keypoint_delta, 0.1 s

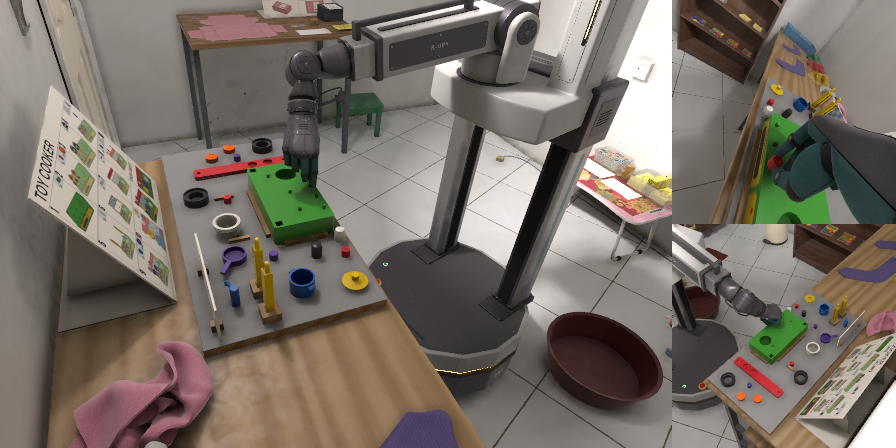R -37 544 868, 0 100 0, 5 0 -100, 1, tips 15 39 121, 24 64 123, 5 46 120, -7 29 64, -17 31 56. Base. Camera 1473, 2 61 79, 100 -4 0

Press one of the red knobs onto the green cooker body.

R500501500501499496500499505t503512496i498488497m500497498r500500499l501500501 B500500500
